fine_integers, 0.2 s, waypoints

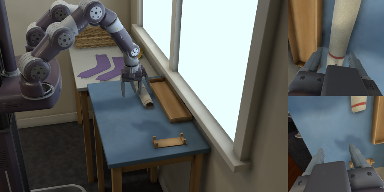R 477 -50 155, 1 0 -100, 100 1 1, 70. L 578 190 47, 29 0 -96, -96 -1 -29, 74. Base. Camera 199 -1507 989, 20 84 -50, 98 -22 1
47657,-4981,15545,22059,22286,130,7039,57830,19001,4736,-20723,20614,-3069,7370,0,0,0

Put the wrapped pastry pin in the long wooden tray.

47751,-4965,15496,22063,22290,117,7039,58566,19009,2597,-20696,20593,-3107,7370,-7,-17,0
